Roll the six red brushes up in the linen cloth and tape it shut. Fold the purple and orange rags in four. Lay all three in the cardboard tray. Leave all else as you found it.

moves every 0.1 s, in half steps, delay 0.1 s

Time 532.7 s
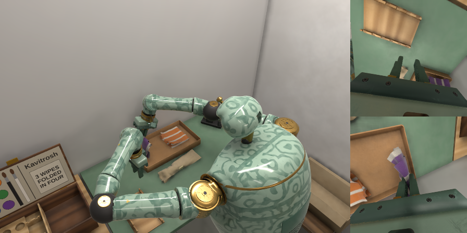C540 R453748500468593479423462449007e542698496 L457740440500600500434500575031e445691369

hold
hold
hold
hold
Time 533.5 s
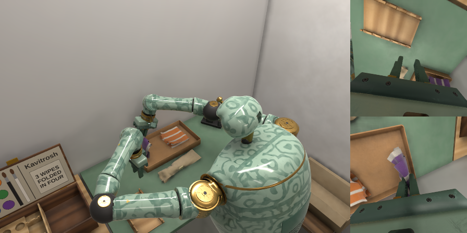C540 R453748500468593479423462449007e542698496 L457740440500600500434500575031e445691369

hold
hold
R502500501
R504508502
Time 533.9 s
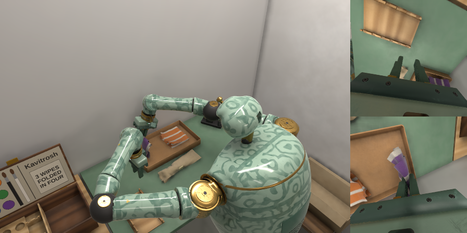C540 R453748500468593479423462449007e542698496 L457740440500600500434500575031e445691369

R506518505499500502500
R510522507
R511522508499500502500
R513518509498500504500
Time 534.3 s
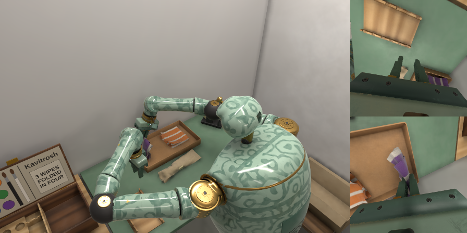C540 R455752501468592479423461449007e545701501 L457740440500600500434500575031e445691369

R518516509495498504500
R519514512
R519514512498500504500
R519514510497500505500e526502536
